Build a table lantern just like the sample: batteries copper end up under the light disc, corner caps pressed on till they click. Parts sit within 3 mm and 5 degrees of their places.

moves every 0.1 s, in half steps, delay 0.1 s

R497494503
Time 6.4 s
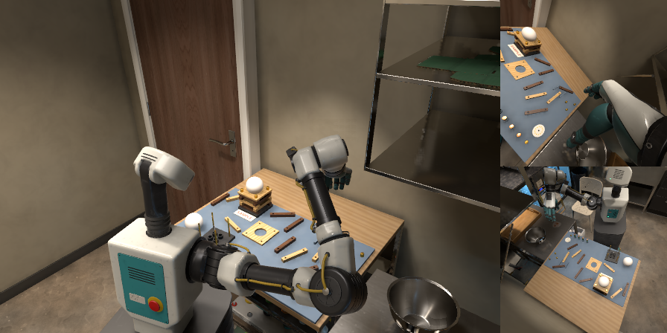C529 R548650475500600500536500593096t515488623i521606624m504606625r487607622l472604602e537651390

hold
Ri501500500r500489501l500498501
Ri502500500m501500500r500458494l502476507
Rm502500500r502437467l506446496
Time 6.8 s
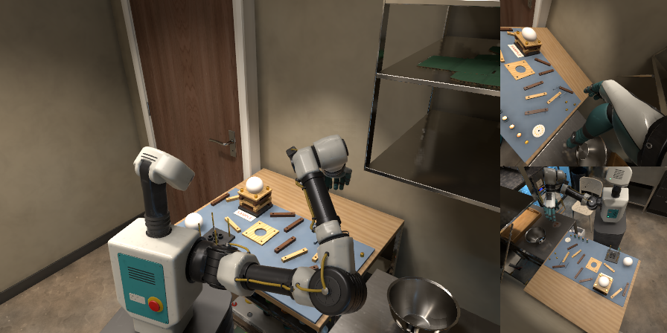C529 R548650476500600500536500593096t515488623i522605624m504606625r487600622l472602603e537651389

Rm502500500r503449447l507439468
Ri501500500r502476456l505461455
Rr501496479l501489465
Rl500501483
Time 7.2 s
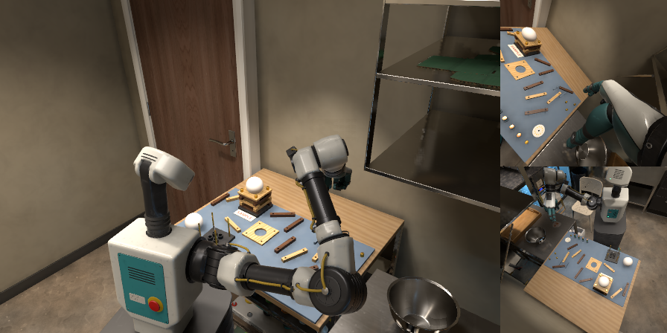C529 R548650475500600500536500593096t515488623i523605624m506606625r490540572l479538570e537651389

Rr500500498
R497492501r500501496l501500497e508506506
R497482501e505496502
R496470500r500500498e503480499
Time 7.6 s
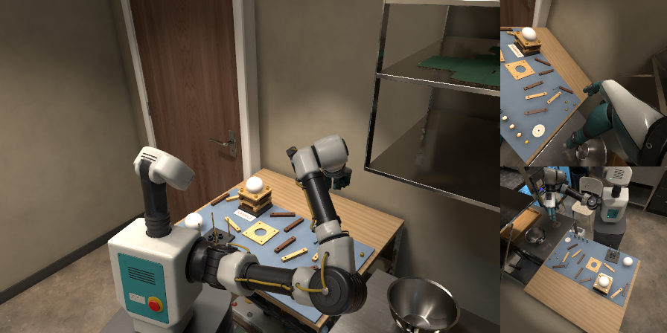C529 R548650475500600500536500593096t515488623i524605624m506606625r490540568l479539560e537651389

R496456500r500500499e498462495
R496446500e493444490
R497436501501500498500e479420482
R497436503e473414482
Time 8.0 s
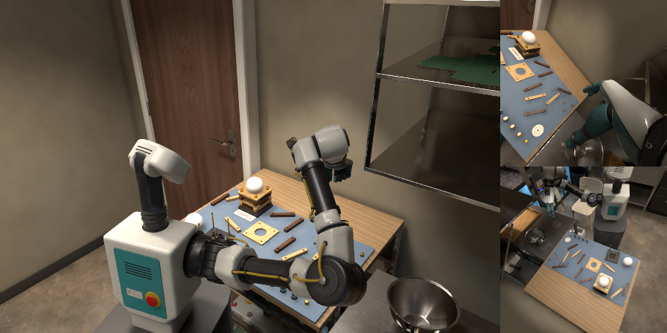C529 R548642475500600500536500593096t515488623i524605624m506606625r490540566l479539560e535642387

R496438505e476420485
R496444505e492440494
R498448504e502452496
R500454504e509460500
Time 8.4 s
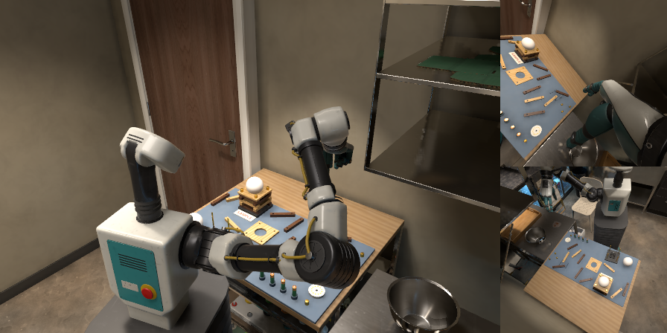C529 R548631475500600500536500593096t515488623i524605624m506606625r490540566l479539560e529624384

R500452504e504454500
R498450505e501452498
R496452505e504456500
R496452505e504458500
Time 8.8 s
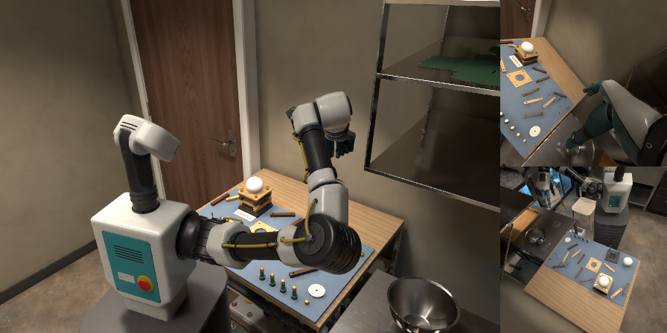C529 R548622475500600500536500593096t515488623i524605624m506606625r490540566l479539560e527614383

R498452505e506458501
R499452506e506458501
R498452505e506458501
R498452505e506458501
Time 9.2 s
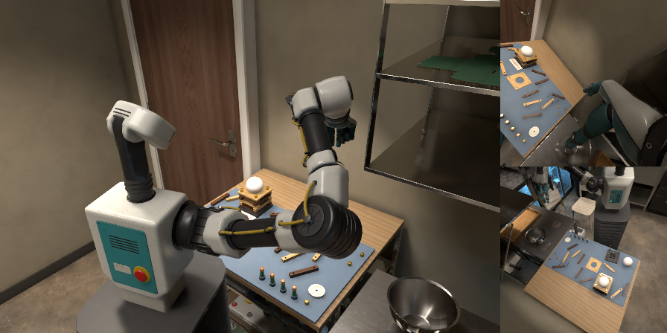C529 R548612475500600500536499593096t515488623i524605624m506606625r490540566l479539560e527601382

R498452504e506458501
R498456505499500502500e510464502
R498458505e515472505
R499464506e530490507
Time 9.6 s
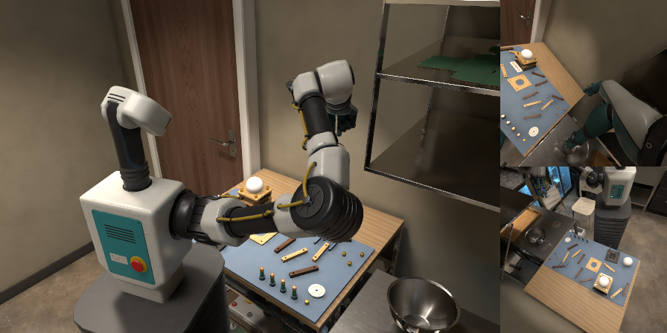C529 R548605475500600500536500593096t515488623i524605624m506606625r490540566l479539560e526593382

R499474506e529502508
Re521508507
hold
hold
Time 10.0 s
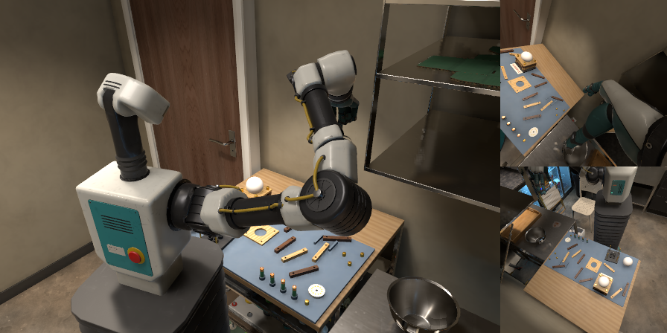C529 R549601475500600500536500593096t515488623i524605624m506606625r490540566l479539560e530591383

hold
hold
hold
B497500503
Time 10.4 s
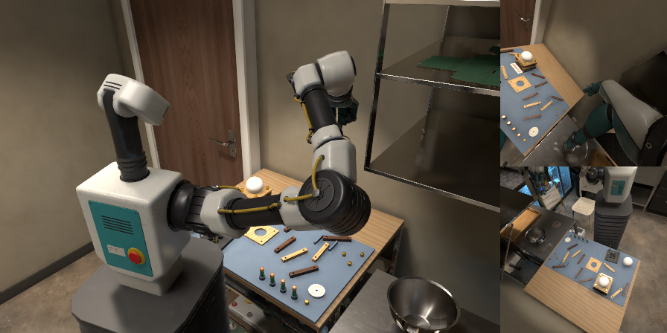C529 R548601475500600500536500593096t515488623i524605624m506606625r490540566l479539560e529591383

B488499512
B474497524
B461495537
B450493546
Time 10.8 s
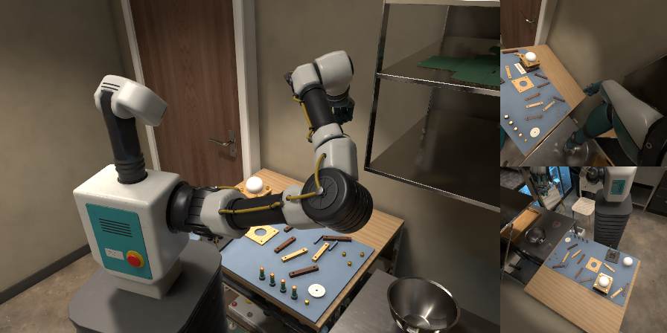C529 R544602476499600499530501595096t515488623i524605624m506606625r490540566l479539560e531591380

B443491553
B440491556
B440491556
B443491554
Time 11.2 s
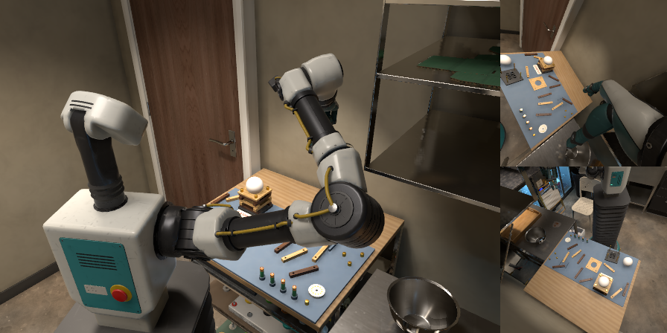C529 R534601468500600500516500599096t515488623i524605624m506606625r490540566l479539560e534591375

B451492548
B460494538
B472497526
B486499513
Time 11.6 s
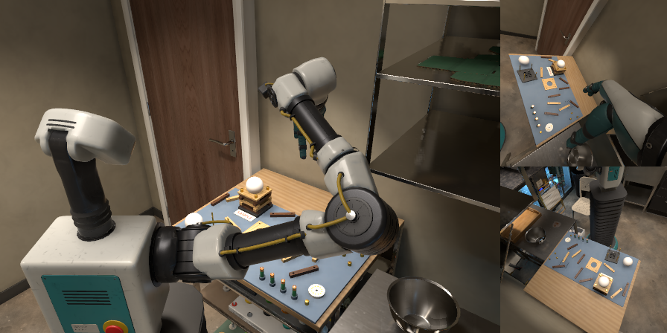C529 R526601461499600500503500600096t515488623i524605624m506606625r490540566l479539560e538590369

hold
hold
hold
hold
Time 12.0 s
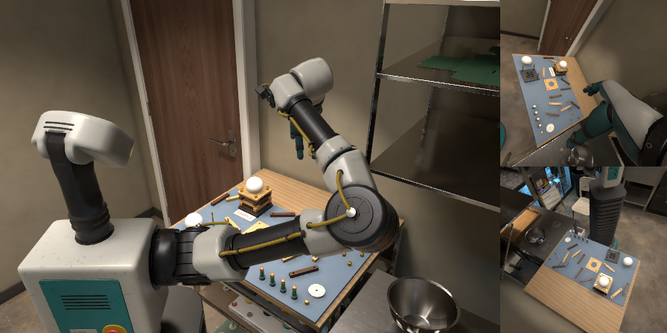C529 R524602464500600499502501600096t515488623i524605624m506606625r490540566l479539560e538590369

hold
hold
hold
hold
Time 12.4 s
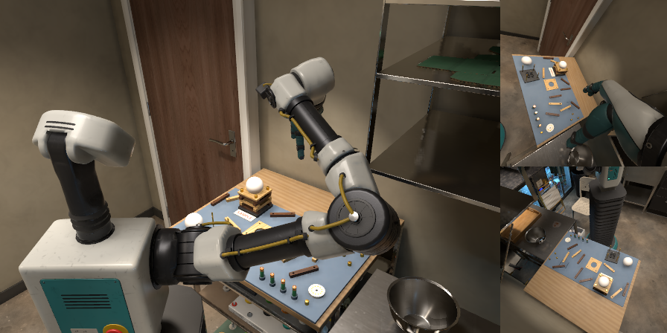C529 R525601462500600500502500600096t515488623i524605624m506606625r490540566l479539560e538591368

R495496507
hold
hold
R497498503
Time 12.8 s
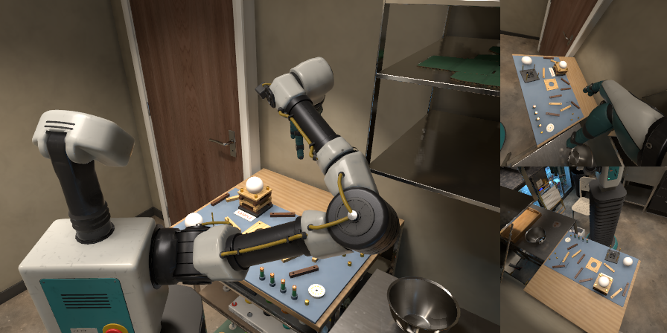C529 R524601462500600500502500600096t515488623i524605624m506606625r490540566l479539560e538590368

R498502505498496499500
R499510513498492499500
R500518520497488497500
R502528525495484496500
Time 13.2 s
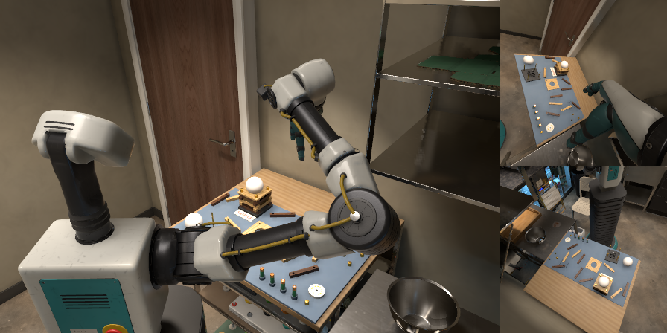C529 R525603463500600499499501600096t515488623i524605624m506606625r490540566l479539560e539591370

R502538529493478495500
R502548536493472495500
R502558540492468494500
R501568542492466494500
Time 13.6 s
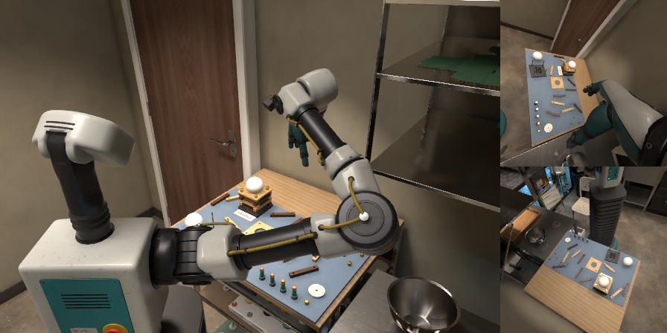C529 R526613469504600495480506598096t515488623i524605624m506606625r490540566l479539560e544600379

R498576543493464495500
R495586546493460495500e524594570
R492594547495456496500e513582565
R487604545495456498500e505580557
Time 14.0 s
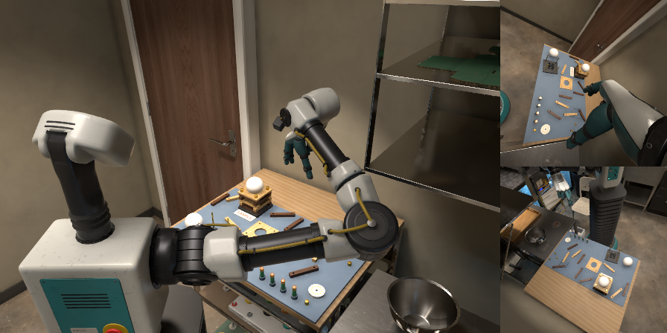C529 R527628476508599492459511591096t515488623i524605624m506606625r490540566l479539560e548612389

R480610541496454498500e502598560
R477614538496454500500e496606553
R472616534497456501500e487604549
R466618527498456504500
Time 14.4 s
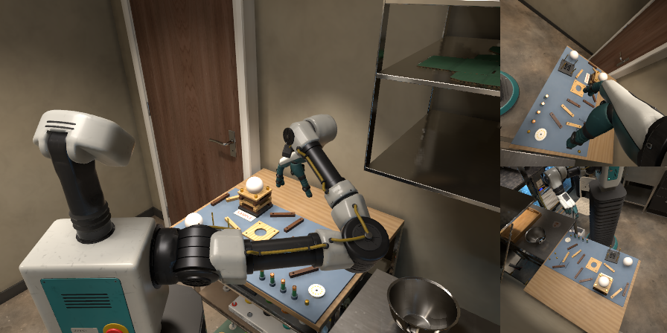C529 R524650484511599492434513574096t515488623i524605624m506606625r490540566l479539560e548630400

R461618520500456504500
R457614514502458505500
R454608510502462505500
R452602505501466507500
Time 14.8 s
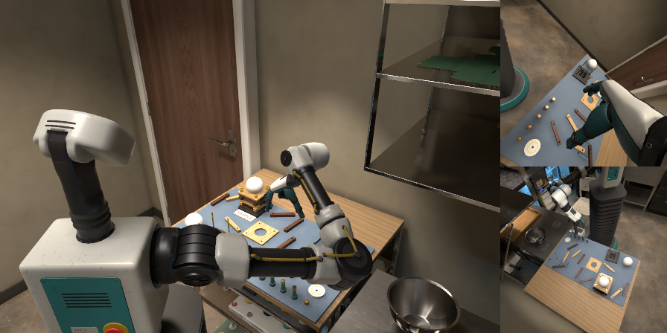C529 R515676488509600495413510549096t515488623i524605624m506606625r490540566l479539560e542655408

R452594501501468507500
R451586496503470508500
R454574495503474508500
R459562493503478508500
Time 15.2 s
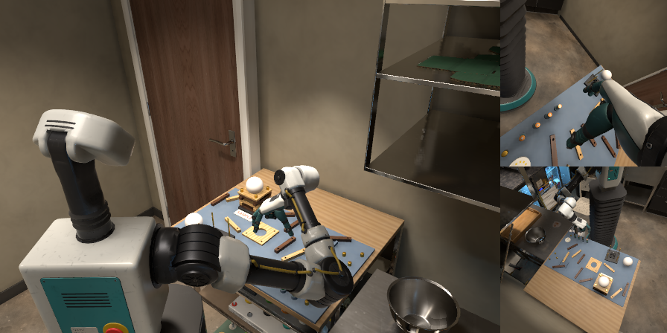C529 R506694488504600498405504530096t515488623i524605624m506606625r490540566l479539560e533670410

R464550493502482505500
R468540493502486505500
R476528494503490503500
R486516496
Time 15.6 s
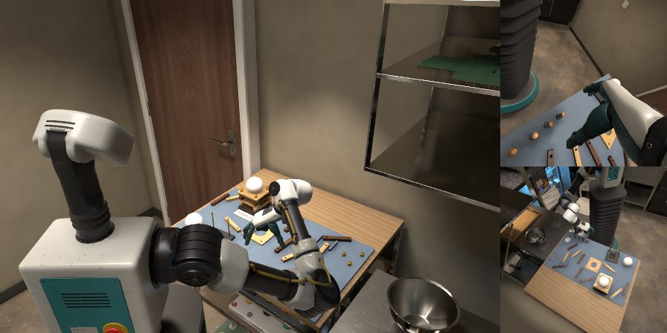C529 R501702487501600500402501521096t515488623i524605624m506606625r490540566l479539560e529676410

hold
R496498498
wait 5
R496494498
hold
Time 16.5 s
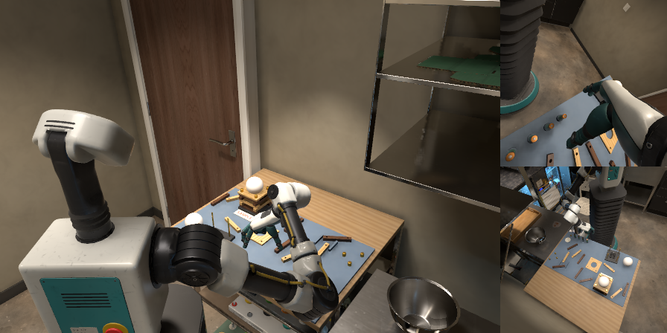C529 R500704487500600500402500520096t515488623i524605624m506606625r490540566l479539560e527678409

hold
hold
R493512501t500504501i500494501m500495500
R489530504497498501500t500512501i500485501m500488500
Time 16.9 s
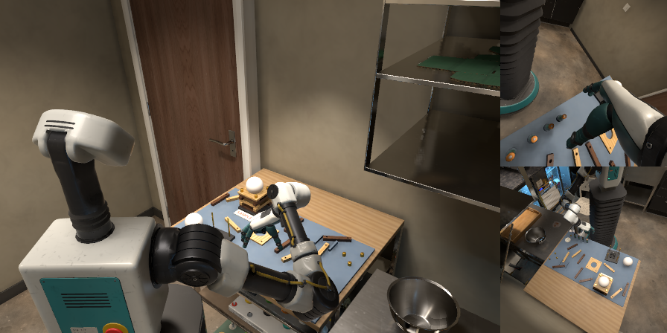C529 R499704486500600500402500520096t515489623i524604625m506605625r490540566l479539560e527678409

R490558502t500511501i500486501m500488500
R493576501t500513500i500489500m500488500
R496580498t500512500i500489500m500488500
R496564498t500513500i500489500m500488500
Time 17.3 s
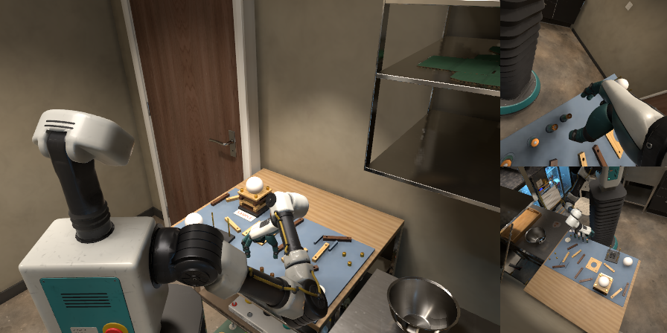C529 R498716487499600499402500519073t515502624i524588626m506591625r490540566l479539560e522684409

R499534497t500513500i500489500m500488500
R498512499t500511500i500488500m500488500
R498498499t500510500i500488500m500488500
Rt500509500i500494500m500488500
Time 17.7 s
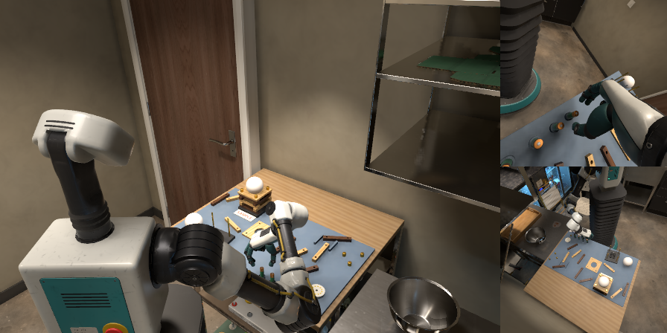C529 R498723487500600499402500519039t515519624i524571626m506574625r490540566l479539560e517688408

Rt500509500i500494500m500495500
Rt500503500m500495500
Rt500503500
Rt500502499i500498499m500497499l500500499
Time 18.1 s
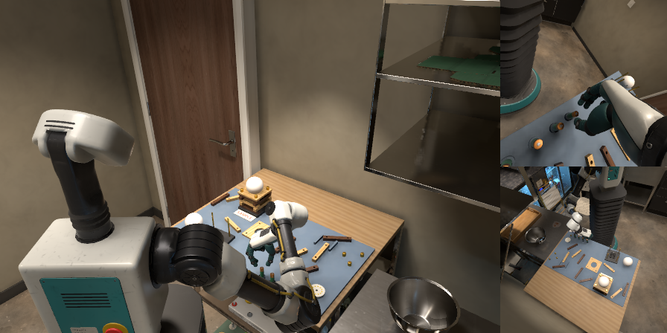C529 R498723487500600499402500519026t515526624i524566626m506567626r490540566l479539560e518688408

R498500499t500501500m500499500
R498512499503502499500t500502500i500499500m500499500
R498522499t500506499i500497500m500497499r500500498l500500498
R498530499t500501500i500501500m500501500r500500499l500500499
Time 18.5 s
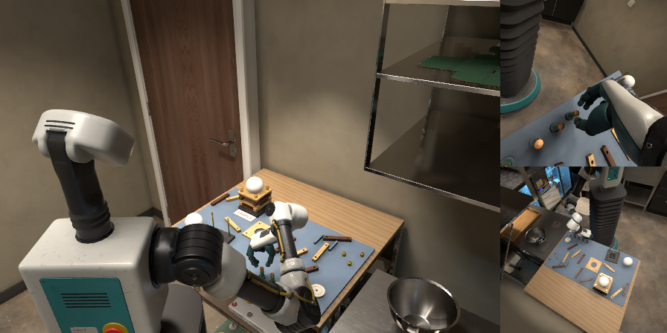C529 R498725487500600500402500520021t515529624i524564625m506564625r490540566l479539559e517689407

R497528501t500504500i500495500m500496500r500500501l500500501
R498520499r500500501
Rt500503500m500495500
R498500499t500504500i500495500m500495500
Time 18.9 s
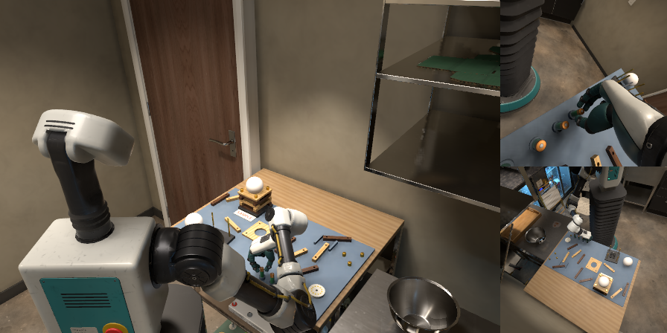C529 R498729487500600500402500520014t515532624i524560625m506561625r490540566l479539559e515690407

Ri500495500m500495500
Rt500503500i500495500m500495500
Rt500499500i500499500m500495500
Rt500504499i499498499m500499499
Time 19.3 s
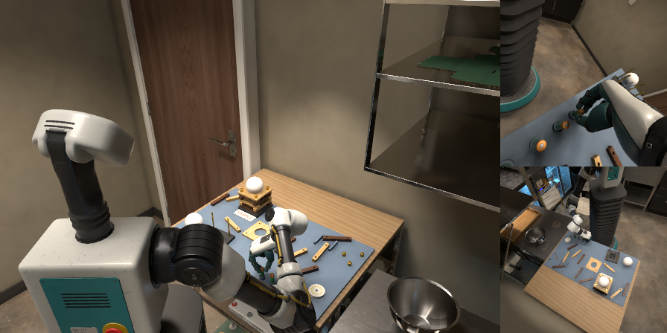C529 R498729487500600500402500520008t515533625i524556626m506556626r490540566l478539560e515690407

R498482499t500508498i499497499m500499499r500500498l500500498
R497458501t500507498i499498499m500500499r500500497l501500497
R487440520500498500500i500497499m500498499r500500497
R473438547500494500500r500500497l501501497
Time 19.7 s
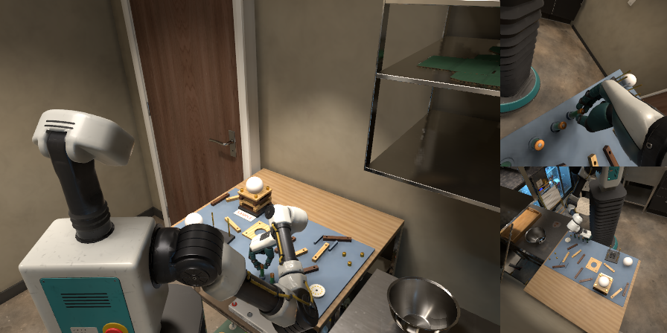C529 R498723488500600500402500519007t515535624i524556626m506557626r490540563l479539557e516689409

R454446578500488500500
R439458602500484500500t501505499r500501498
R426466614498482499500i499496499m500497498r500501498l500500499
R417468610498482499500t501506499m500496498l500500499
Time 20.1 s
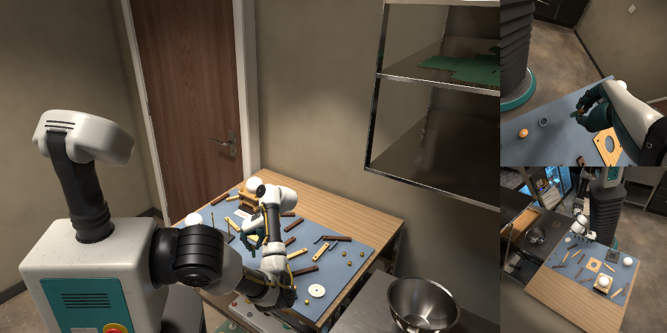C529 R490716503499600500401499512007t515535624i524556626m506557625r490540561l479540555e504690426

R408466599501482498500t501507498r500501498l500501498
R399466589501482498500
R391468579501482498500r500501498
R389472569501482498500l500500499
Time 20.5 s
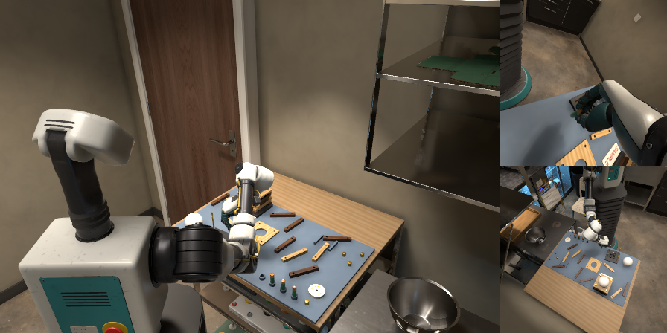C529 R472710523500600499400500500006t515535624i524556626m506556625r490541559l479541553e482681450

R403500556503486499500r499501499
R431536537503490499500
R463560519
R486560507
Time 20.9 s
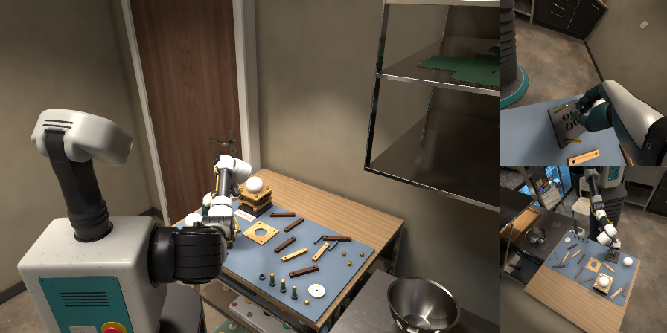C529 R455713533500600499400500491006t515535624i524556626m506556625r490542558l478541552e468669461

R498540499
hold
R497502497
hold
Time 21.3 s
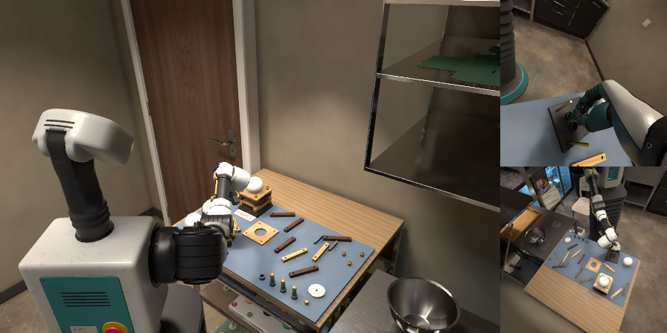C529 R454720533500600500400500491006t515535624i524556626m506556625r490542558l478541552e466668462

hold
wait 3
R500496496
hold
hold
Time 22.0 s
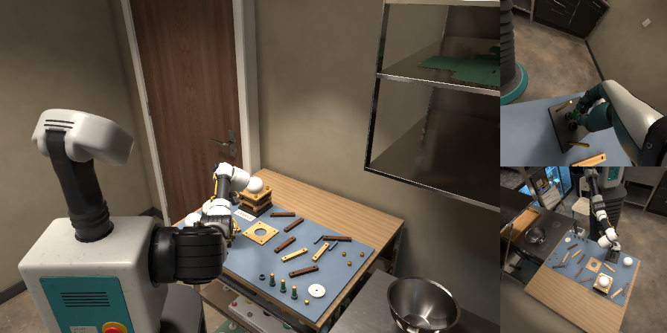C529 R454720533500600500400500491006t515535624i524556626m506556625r490542558l478541552e466669462

hold
R498496499
R498500499497500501500
R498502499497500503500
R499504497494500504500
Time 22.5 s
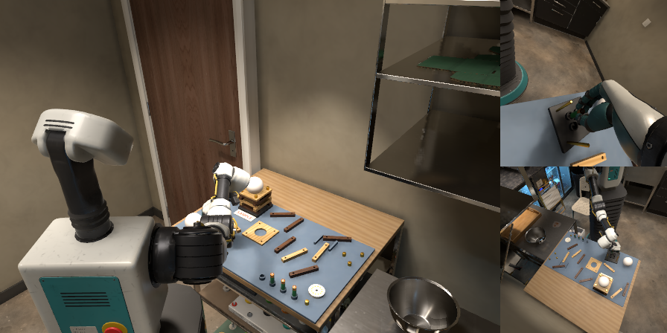C529 R454721533500600499400500491006t515535624i524556626m506556625r490542558l478541552e467667463

R499504497
R498504499
R497506497
R497506497
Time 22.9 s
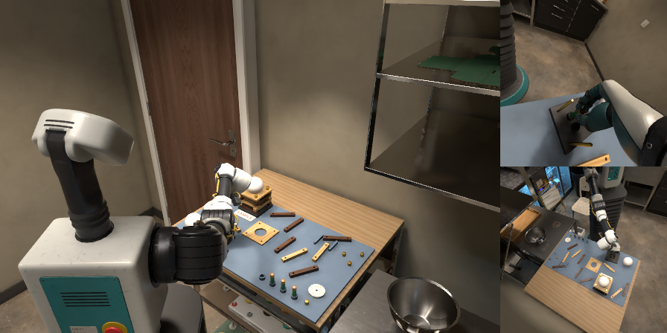C529 R455722533498600496400498491006t515535624i524556626m506556625r490542558l478541552e467664464

R497508497
R496508498
R496506498
R497506497
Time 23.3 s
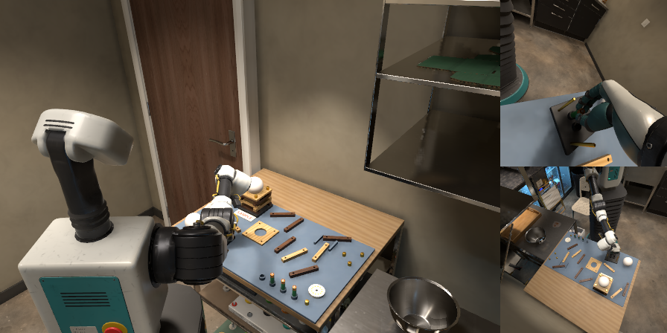C529 R454725533498600496400498491006t515535624i524556626m506556625r490542558l478541552e467663465

R500506496
R499502497
hold
R497496497t501507498i498495498m500497499r500500499
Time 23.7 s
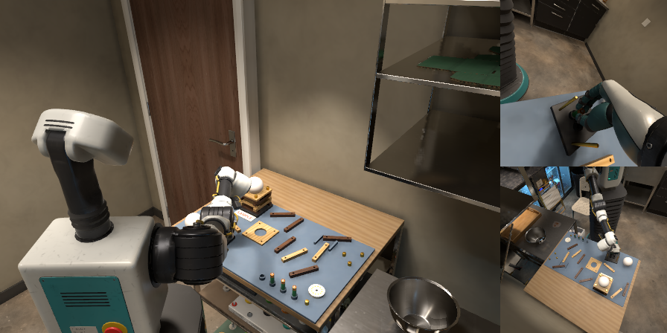C529 R454726534498600497400498491006t515535624i524556626m506556625r490542558l478541552e467662465

hold
hold
hold
hold
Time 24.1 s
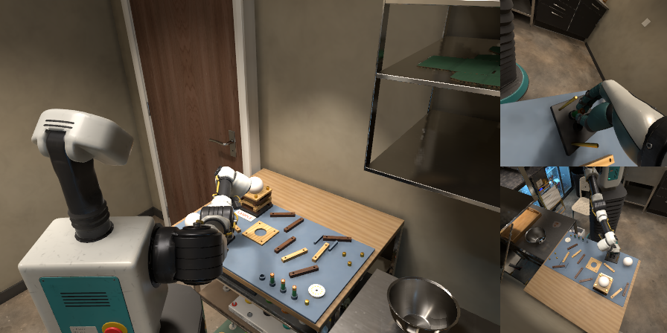C529 R454726533498600497400498491006t515535624i523556626m506556625r490542557l478541552e467663465

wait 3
R497496497t501504499i500497499m500498499
Rt500501500i500499500m500499500
Rt500498500i500502500m500502500
Rt500497500i500504500m500504500
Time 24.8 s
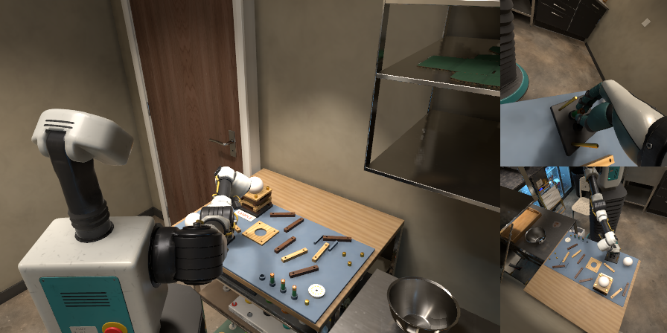C529 R454726533498600497400498491007t515534624i524556626m506557626r490542557l478541552e467663465

R497496497t500497500
Ri500502500
Rt500501500i500503500m500502500r500500502l500500502
Rt500501500r501497504l500499503
Rr500499506
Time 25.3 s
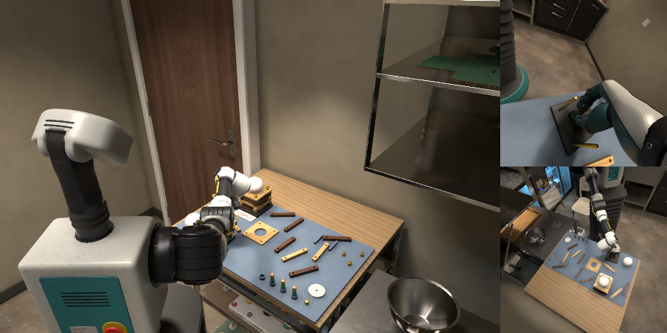C529 R454726533498600497400498491014t515531624i524560626m506561625r490542558l478541553e467663465

R499494497r500500504
R499486497r500501503l500500502
R499464497r500500502
R502442495t500496500i500503500m500504500r500500502
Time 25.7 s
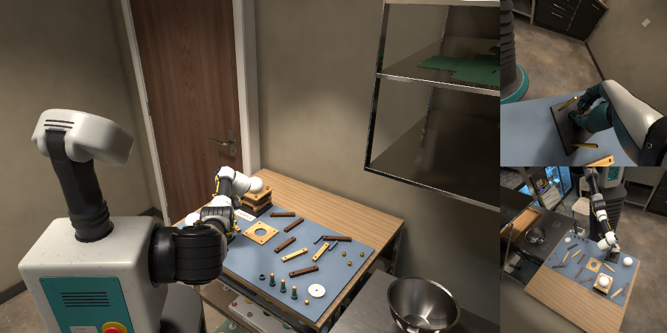C529 R454725534498600496400498491015t515532624i524562626m506562625r490541563l478540556e467663465

R517416492500504500500r500500502l500500502
R533410489500512500500
R545432487500534500500
R550464487500552500500l501500501
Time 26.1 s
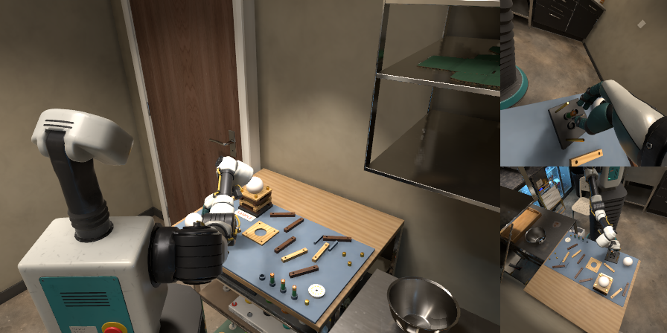C529 R457712533498600497400498494021t515529624i524565626m506565625r490541566l478540558e469668462

R557488486499562502500
R566496485500564500500
R573502484498566499500l500499501
R573504484500566500500
